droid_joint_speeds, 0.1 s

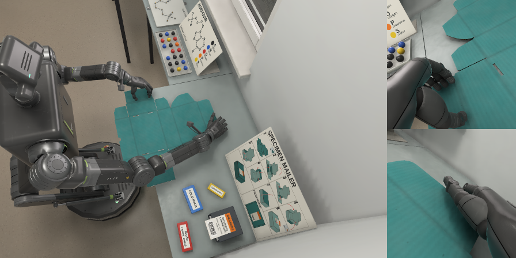R joints 51 4 -28 40 57 -34 -25, 693 -54 -3, 18 34 -92, 88 36 31, 0, tips 64 96 80, 23 81 105, 5 84 111, -13 78 105, -32 69 91. L joints -6 29 -7 128 23 -70 29, 379 209 19, 5 -24 -97, -100 -2 -5, 55, tips 17 -12 124, 21 -81 125, 4 -82 125, -12 -82 122, -28 -84 109. Torso joints 277. Base. Camera 308 -534 1200, 21 37 -90, 95 -30 10

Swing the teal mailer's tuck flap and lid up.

[-0.12, 0.18, -0.14, 0.81, -0.77, -0.46, 1.12, 1.00, 0.000, 0.000, 0.000, 0.000, 0.000, 0.000, 0.000, 0.000, 0.000, 0.000, 0.000, 0.000, 0.000, 0.000, 0.000, 0.00, 0.00, 0.00, 0.00, 0.00, 0.00, 0.00, 0.43, -0.018, 0.003, 0.006, 0.000, 0.000, 0.000, 0.000, 0.000, 0.000, 0.000, 0.000, 0.000, 0.000, 0.000, 0.000, 0.000, 0.000, 0.000, 0.00]
